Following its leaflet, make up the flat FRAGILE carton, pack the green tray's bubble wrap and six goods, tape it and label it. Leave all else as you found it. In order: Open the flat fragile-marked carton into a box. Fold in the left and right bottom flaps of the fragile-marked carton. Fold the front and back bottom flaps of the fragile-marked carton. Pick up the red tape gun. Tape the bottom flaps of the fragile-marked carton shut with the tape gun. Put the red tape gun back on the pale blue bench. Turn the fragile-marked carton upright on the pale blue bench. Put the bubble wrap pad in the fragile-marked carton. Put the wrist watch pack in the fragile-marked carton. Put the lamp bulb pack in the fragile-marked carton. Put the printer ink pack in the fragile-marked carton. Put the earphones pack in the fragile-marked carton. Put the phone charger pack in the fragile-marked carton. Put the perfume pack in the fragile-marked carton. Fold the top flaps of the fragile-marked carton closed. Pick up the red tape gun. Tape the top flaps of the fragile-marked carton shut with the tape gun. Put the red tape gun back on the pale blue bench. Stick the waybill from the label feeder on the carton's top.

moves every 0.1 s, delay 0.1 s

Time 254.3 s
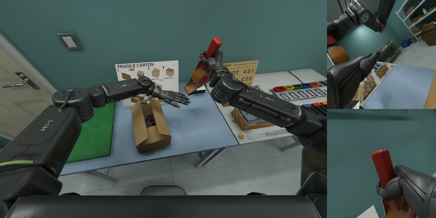C552 R537561364444522580572465560000t513535602i518542604m503536601r490542599l477545590e607573277 L511623345545588488415547522024t547413563i522380581m504372587r486378582l467397572e426571305 E500552

hold
Lm500498497
hold
B500499501
Lm500499498 B499496507
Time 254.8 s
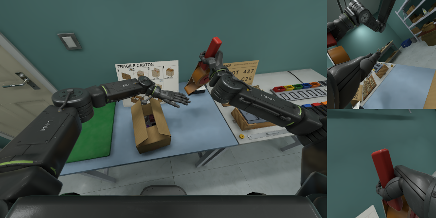C552 R537561364444523580572465560000t513535602i518542604m503536601r490542599l477545590e607573277 L511623345545588488415547522025t547413563i522380581m504372587r486378582l467397572e426571305 E500552

Lm500499499 B497491516
B495485527
B493479537
Lm500498497 B492474546
B491469554
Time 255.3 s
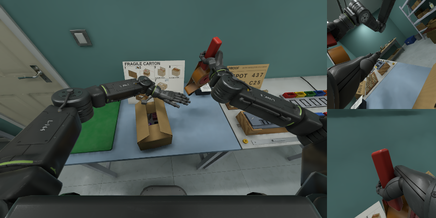C552 R537561364445523580572465560000t513535602i518542604m503536601r490542599l477545590e608573275 L511623344546588488415547522025t547413563i522380581m504371586r486378582l467397572e426571306 E500552

B490465561
Lm500499498 B489461568
R500499498 Lm500499499 B489458573
Lm500498498 B488457576
B488456578
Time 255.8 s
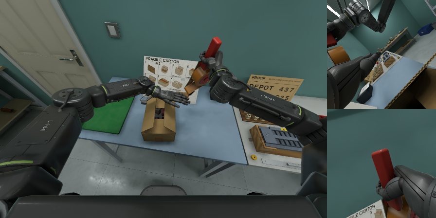C552 R537561364445523580572465560000t513535602i518542604m503536601r490542599l477545590e607573275 L511623345546588488415547522025t547413563i522380581m504372587r486378582l467397572e426571308 E500552

Rt502529484i498479488r500499500l504497499 Lm500498497 B488455579
B488455578
L500499499 B488456576
Lm500499498 B489458573
Lm500499499 B489461569
